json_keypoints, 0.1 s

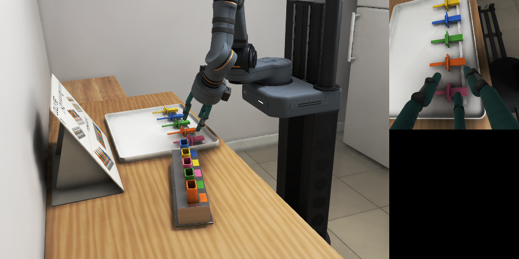R 390 68 84, 12 -56 -82, -81 -53 24, 55. Base. Camera 770 1317 568, -27 -89 -37, -95 30 -4
{"arm": {"points": [375.6, 135.4, 182.2, 421.1, 88.1, 74.9, 359.9, 48.0, 93.2]}, "base": [0.0, 0.0, 0.000]}

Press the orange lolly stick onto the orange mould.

{"arm": {"points": [378.7, 109.3, 186.5, 419.7, 69.7, 74.4, 353.8, 35.5, 87.8]}}
